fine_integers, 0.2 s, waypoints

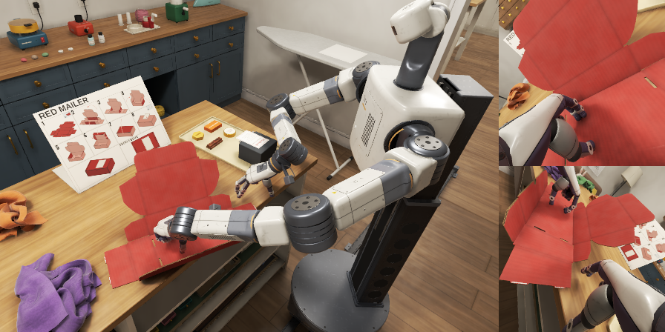R 438 1 858, 1 -10 -99, 100 2 1, 96, tips 15 -12 123, 23 104 125, 6 106 125, -10 40 66, -21 39 59. L 684 206 837, 1 0 -100, -63 77 0, 45, tips 16 -16 125, 23 -75 125, 7 -77 125, -10 -40 66, -22 -39 59. Base. Camera 512 856 1683, -4 -77 -63, -100 1 5
43828,78,85817,21451,21824,-977,9600,1539,-1187,12308,2332,10392,12492,603,10640,12522,-1032,3981,6613,-2118,3879,5943,68374,20617,83749,-10530,29541,1,4532,1571,-1582,12459,2337,-7546,12544,676,-7682,12534,-979,-4031,6598,-2155,-3895,5936,0,0,0

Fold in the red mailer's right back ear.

47518,-774,85150,20963,22329,-1162,9600,1539,-1203,12355,2342,10625,12462,600,10661,12519,-1045,3995,6633,-2070,3925,5891,68301,20709,82191,-10626,29626,83,3025,1280,-2247,12452,2440,-7930,12585,593,-7669,12550,-971,-4066,6564,-2062,-3922,6013,-19,-15,0
